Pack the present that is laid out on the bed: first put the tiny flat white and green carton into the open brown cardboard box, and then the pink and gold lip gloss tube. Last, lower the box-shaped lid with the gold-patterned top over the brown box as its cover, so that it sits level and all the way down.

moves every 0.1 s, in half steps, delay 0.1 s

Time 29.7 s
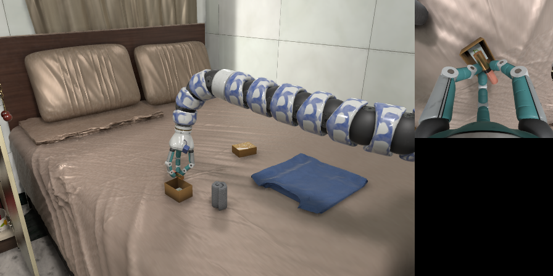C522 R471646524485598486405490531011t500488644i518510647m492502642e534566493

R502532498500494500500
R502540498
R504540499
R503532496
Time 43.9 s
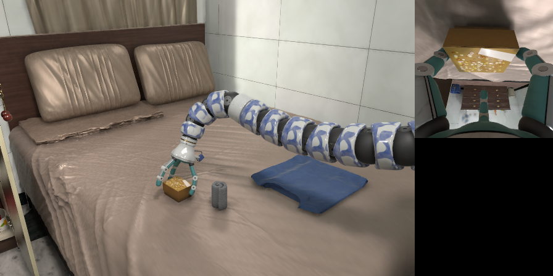C522 R467654519466588467529477407126t500429647i562536647m439535647e546592504

R516426514500500500500
R525406526
R534394531
R540392536
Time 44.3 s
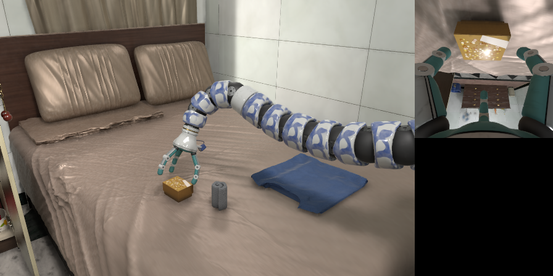C522 R471641522466588468529477407127t500428647i562536646m439536647e548586507

R536402533
R529422526e511440520
R520448517
hold
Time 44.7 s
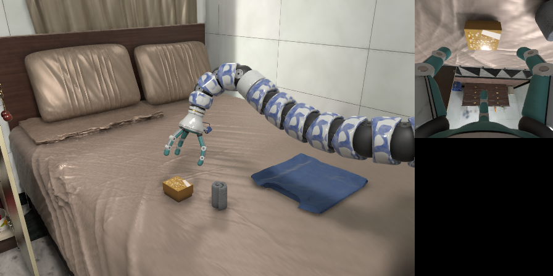C522 R476628527465588467529477407127t500428647i562536646m439536647e551577510

hold
hold
hold
hold
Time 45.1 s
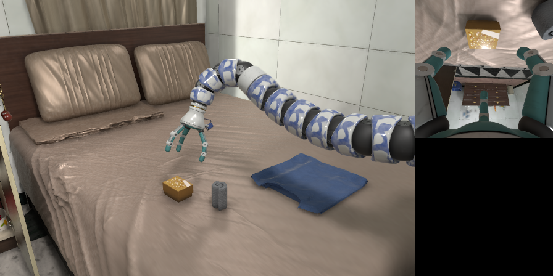C522 R476626528466588467529477407127t500428647i562536646m439536647e551576511

hold
hold
hold
hold
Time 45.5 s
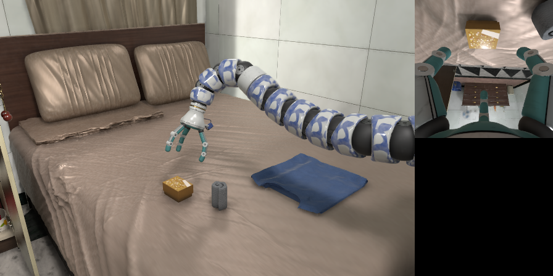C522 R476626528466588467529477407127t500428647i562536646m439536647e551576511

hold
hold
hold
hold
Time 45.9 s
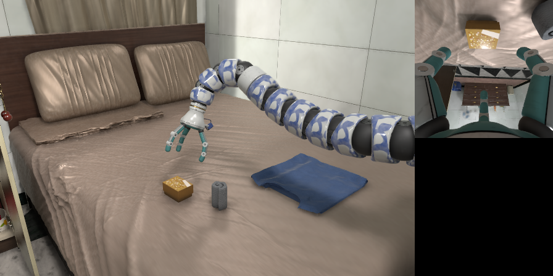C522 R476626528466588467529477407127t500428647i562536646m439536647e551576511

done
